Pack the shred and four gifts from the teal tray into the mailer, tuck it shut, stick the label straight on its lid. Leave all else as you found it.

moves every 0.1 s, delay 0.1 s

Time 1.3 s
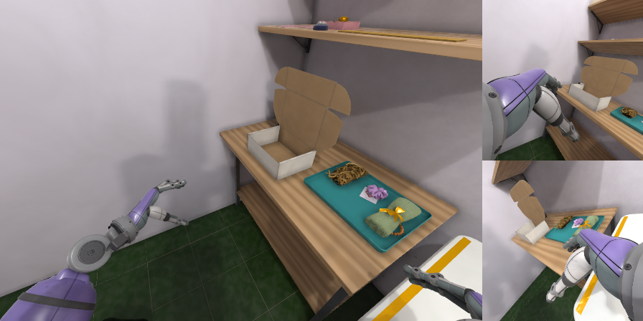C538 R580604279433557548561506579096t515488623i521606624m504606625r487607622e570590168 L457605337577550539521538410096t515512623i521394624m504394625r487393622e416601223 E512538

hold
B504502498
B513505495
B521508493
B520508493
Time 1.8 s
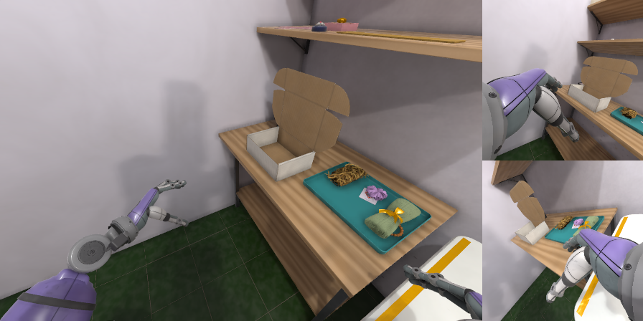C538 R580604280433556548561506579096t515488623i521606624m504606625r487607622e570590168 L457605337577550539521539410096t515512623i521394624m504394625r487393622e416601223 E512538

hold
hold
B499500500
B501500499
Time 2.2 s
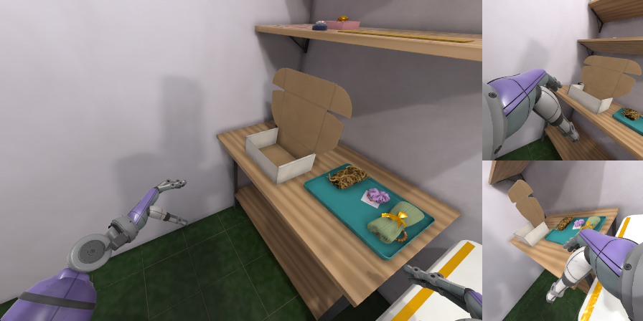C538 R580604279433557548561506579096t515488623i521606624m504606625r487607622e570590169 L457605337577550539520539410096t515512623i521394624m504394625r487393622e416601224 E512538

B504501499
B505502499
B505502498
B506502498
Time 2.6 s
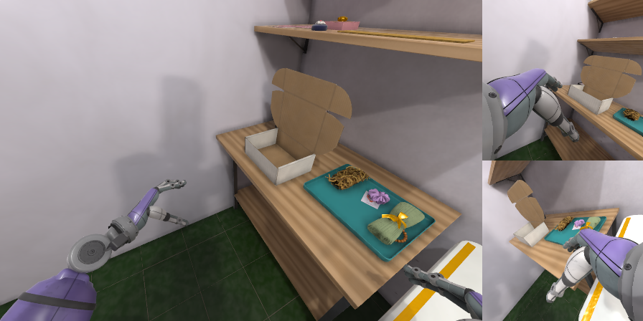C538 R580604279433557548561506579096t515488623i521606624m504606625r487607622e570590168 L457605337577550539521538410096t515512623i521394624m504394625r487393622e416601223 E512538

B507503498
B507503497
B508503497
B508503497
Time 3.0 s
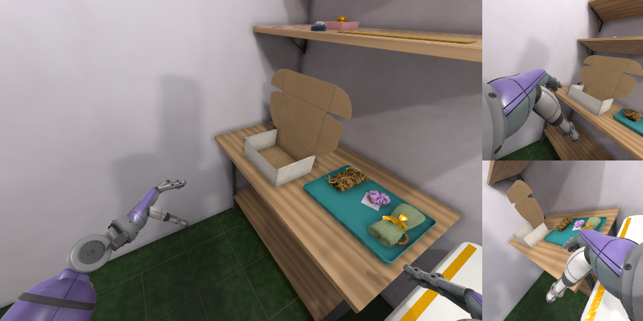C538 R580604279433557548561506579096t515488623i521606624m504606625r487607622e570590168 L457605337577550539521538410096t515512623i521394624m504394625r487393622e416601223 E512538

B509504497
B509504496
B510504496
B510504497
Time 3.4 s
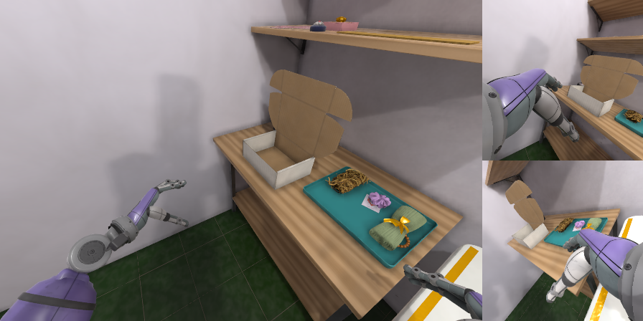C538 R580604279433557548561506579096t515488623i521606624m504606625r487607622e570590168 L457605337577550539521538410096t515512623i521394624m504394625r487393622e416601223 E512538

B510504497
B510504496
B511504496
B511504496
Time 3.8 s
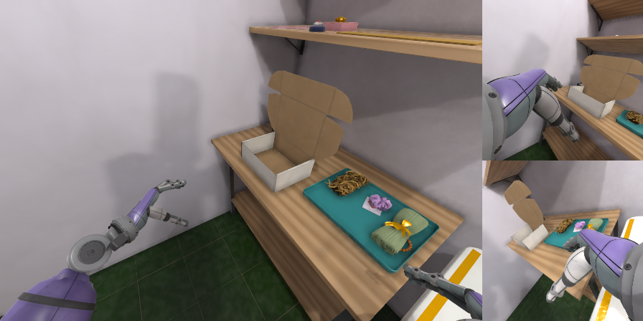C538 R580604279433557548561506579096t515488623i521606624m504606625r487607622e570590168 L457605337577550539521539410096t515512623i521394624m504394625r487393622e416601223 E512538

B510504496
B510504496
B510504497
B509504497
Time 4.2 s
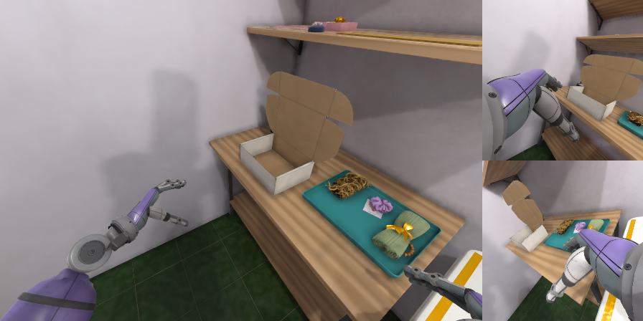C538 R580604279433557548561506579096t515488623i521606624m504606625r487607622e570590168 L457605337577550539521539410096t515512623i521394624m504394625r487393622e416601223 E512538

B509504497
B509504497
B508503497
B507503497
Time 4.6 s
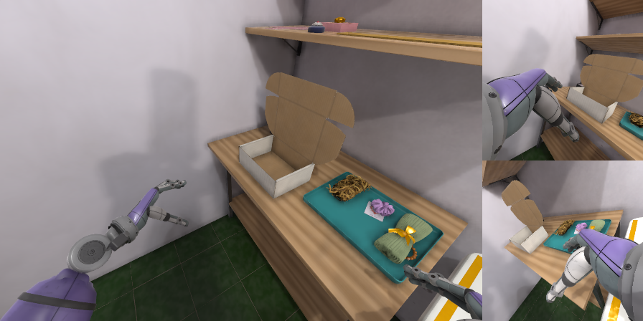C538 R580604279433557548561506579096t515488623i521606624m504606625r487607622e570590168 L457605337577550539521538410096t515512623i521394624m504394625r487393622e416601223 E512538

B506503497
B506502498
B505502498
B505502498
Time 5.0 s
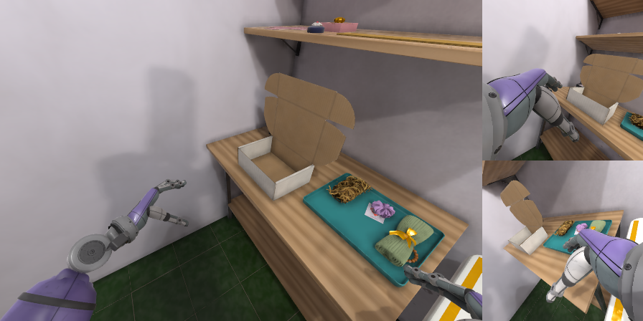C538 R580604279433557548561506579096t515488623i521606624m504606625r487607622e570590168 L458605337577550539521538410096t515512623i521394624m504394625r487393622e416601223 E512538

hold
B503501499
hold
hold
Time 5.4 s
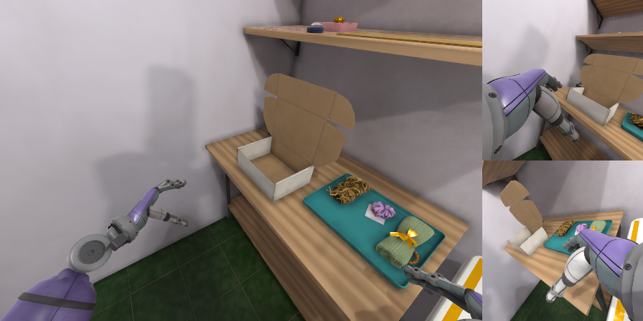C538 R580604279433557548561506579096t515488623i521606624m504606625r487607622e570590168 L457605337577550539521538410096t515512623i521394624m504394625r487393622e416601223 E512538

hold
hold
hold
hold
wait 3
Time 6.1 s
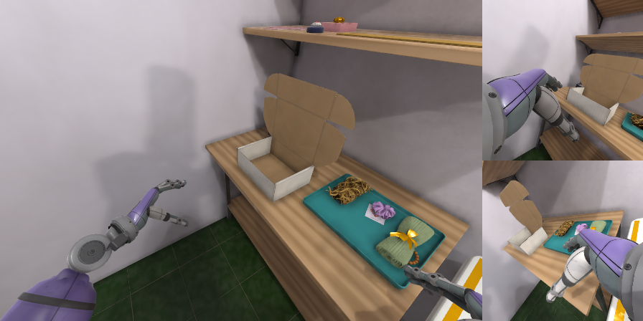C538 R580604279433557548561506579096t515488623i521606624m504606625r487607622e570590168 L457605337577550539521538410096t515512623i521394624m504394625r487393622e416601223 E512538

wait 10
E503501
E520506
E549514
E583523
E614532
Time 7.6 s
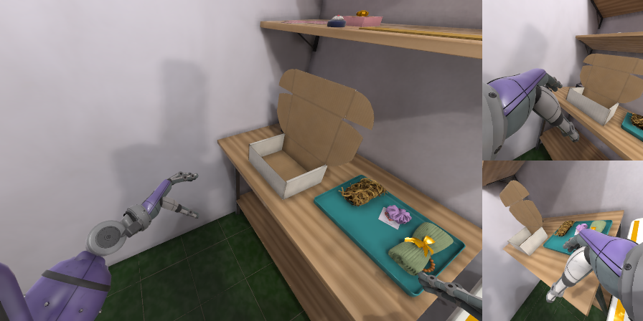C540 R585604270438557555569506572096t515488623i521606624m504606625r487607622e563590161 L469605341581550530511538408096t515512623i521394624m504394625r487393622e416600233 E519540

E637538
E650542
E650542
E637538
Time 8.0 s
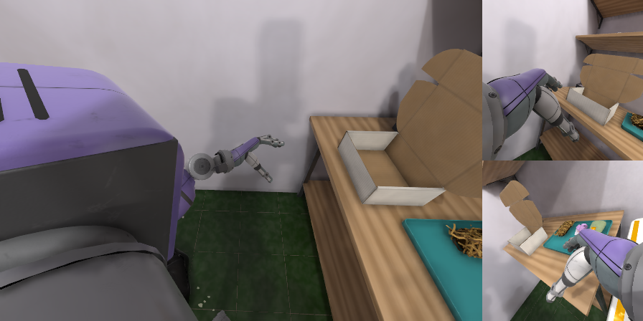C549 R593601221477557579597506524096t515488623i521606624m504606625r487607622e517586140 L533602342585550483460538417096t515512623i521394624m504394625r487393622e430597278 E551549

E613531
E578522
hold
hold
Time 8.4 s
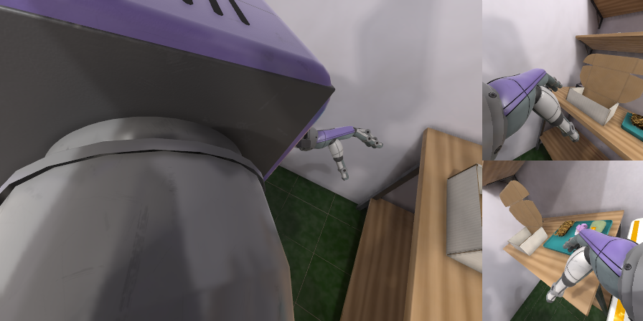C556 R579598181515557581597506478096t515488623i521606624m504606625r487607622e474584143 L579599317568550446427538443096t515512623i521394624m504394625r487393622e459595306 E577557

hold
hold
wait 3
E495499
E478498
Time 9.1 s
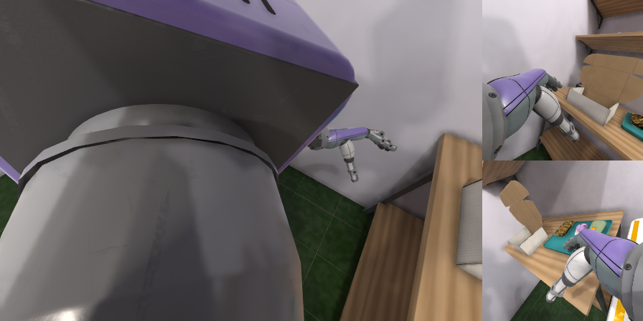C557 R577598179518557580596506474096t515488623i521606624m504606625r487607622e471584145 L582599314566550444425538446096t515512623i521394624m504394625r487393622e461595308 E580557

E451497
E419495
E389493
E364491
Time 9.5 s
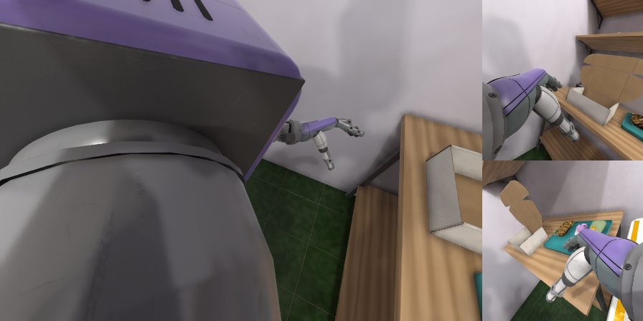C556 R587598196500557582600506496096t515488623i521606624m504606625r487607622e490584140 L563599329577550459438538431096t515512623i521394624m504394625r487393622e447595298 E567557

E347490
E337489
E336489
E346490
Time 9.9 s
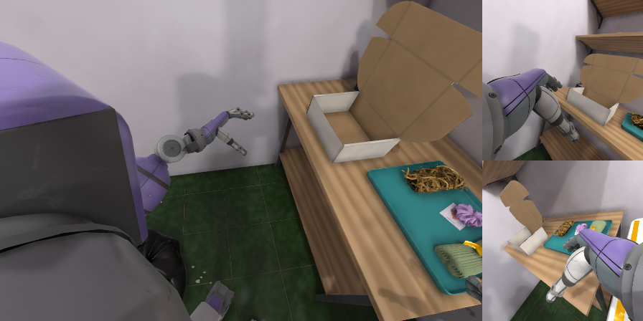C554 R591599255451557566583506556096t515488623i521606624m504606625r487607622e548585153 L493600348586550513492538408096t515512623i521394624m504394625r487393622e419596253 E530554

E364492
E390493
E420495
E453497
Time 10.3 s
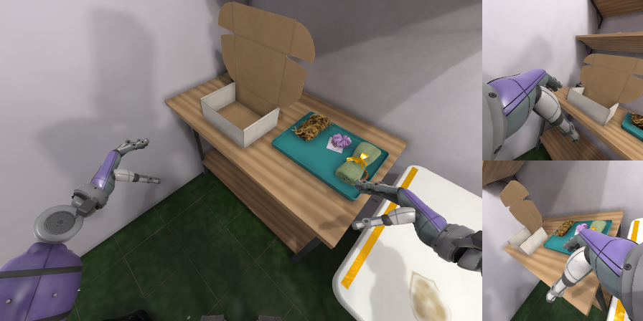C552 R565600301423557530540506592096t515488623i521606624m504606625r487607622e583586191 L432601326565550557542538418096t515512623i521394624m504394625r487393622e420596206 E498552

hold
hold
hold
hold
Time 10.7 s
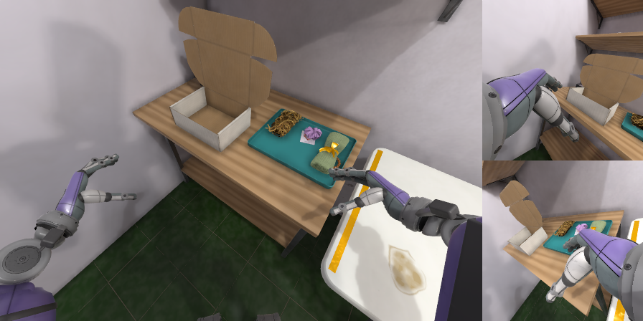C551 R556600308420557520529506596096t515488623i521606624m504606625r487607622e587586201 L422601318558550564551538423096t515512623i521394624m504394625r487393622e424596197 E491552

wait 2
B501500500
B510500500
B526501500
B542502500
B552502499
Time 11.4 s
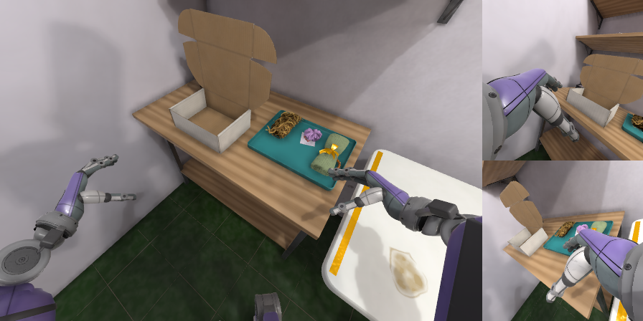C551 R556600308420556521529506596096t515488623i521606624m504606625r487607622e587586202 L421600318558550565552539424096t515512623i521394624m504394625r487393622e424597199 E491552

B555502499
B549501500
B537501500
B520501500
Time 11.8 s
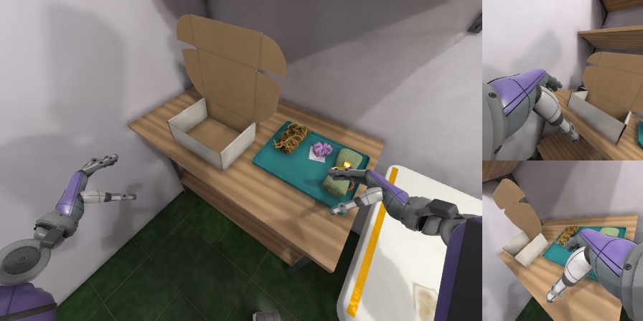C552 R556600308420557520529506596096t515488623i521606624m504606625r487607622e587586200 L422601317558550564552538423096t515512623i521394624m504394625r487393622e424596196 E491552

B506502499
B502505495
B506510489
B512516483
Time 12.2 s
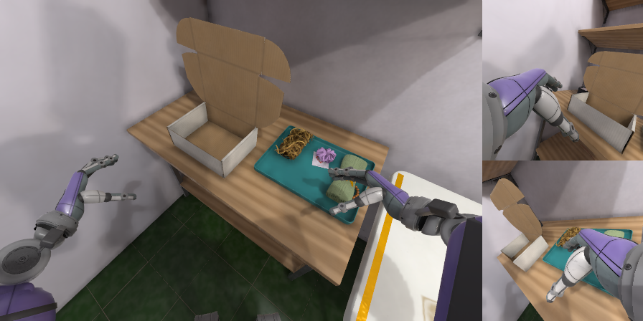C551 R556600308420556520529506596096t515488623i521606624m504606625r487607622e587586201 L421601318558550564551539423096t515512623i521394624m504394625r487393622e423597197 E491552

B517521479
B521525474
B523529470
B526532467
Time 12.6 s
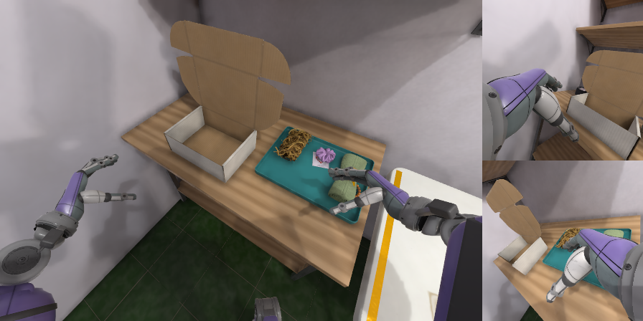C551 R556600308420557520529506596096t515488623i521606624m504606625r487607622e587586201 L422601318558550564552539423096t515512623i521394624m504394625r487393622e424597197 E491552

B528535464
B530536462
B530537462
B529536462
